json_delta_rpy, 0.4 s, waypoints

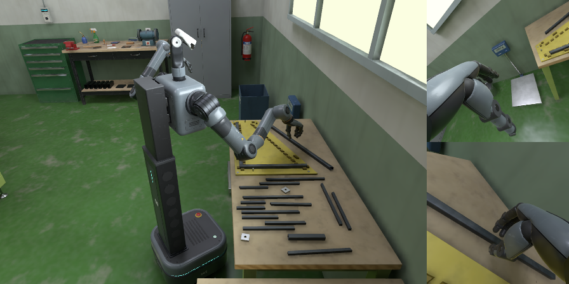R 654 -226 71, 3 -1 -100, 99 -15 3, 26, tips 16 26 123, 25 68 125, 6 68 124, -13 40 67. L 300 520 346, 6 -1 -100, -98 17 -6, 96, tips 17 13 122, 29 -106 123, 6 -107 125, -18 -107 121. Base. Camera -482 -1261 909, 42 75 -51, 86 -51 -4

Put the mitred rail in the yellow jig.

{"right": {"position": {"x": 23.6, "y": -19.3, "z": -18.5}, "rotation": {"roll": 0.0, "pitch": -0.7, "yaw": 2.0}, "thumb": {"thumb_x": 0.1, "thumb_y": -0.2, "thumb_z": 0.0}, "index": {"index_x": -0.3, "index_y": 0.1, "index_z": 0.0}, "middle": {"middle_x": 0.0, "middle_y": -0.7, "middle_z": -0.2}, "ring": {"ring_x": -0.2, "ring_y": 0.4, "ring_z": -0.4}}, "left": {"position": {"x": -0.5, "y": 0.6, "z": 0.0}}}
